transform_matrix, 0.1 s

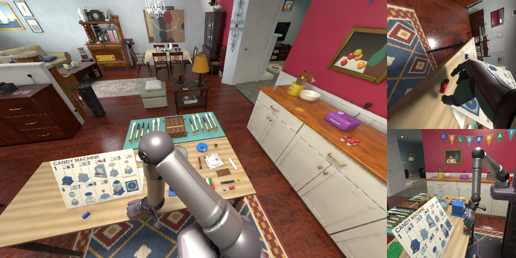R 329 394 36, 48 14 -87, -30 96 0, 38, tips 15 10 125, 15 83 126, 7 43 74, -10 41 66, -22 39 60. Base. Camera 24 139 853, 73 -15 -66, -20 -98 0
matrix: -0.826 -0.296 0.480 0.329 -0.258 0.955 0.145 0.394 -0.501 -0.004 -0.865 0.036; gripper: 0.038; thumb: 0.015 0.010 0.125; index: 0.015 0.083 0.126; middle: 0.007 0.043 0.074; ring: -0.010 0.041 0.066; little: -0.022 0.039 0.060
base: 0.000 0.000 0.000

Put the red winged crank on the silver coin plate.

matrix: -0.826 -0.296 0.480 0.339 -0.258 0.955 0.145 0.397 -0.501 -0.005 -0.865 0.016; index: 0.015 0.084 0.126; little: -0.021 0.039 0.060
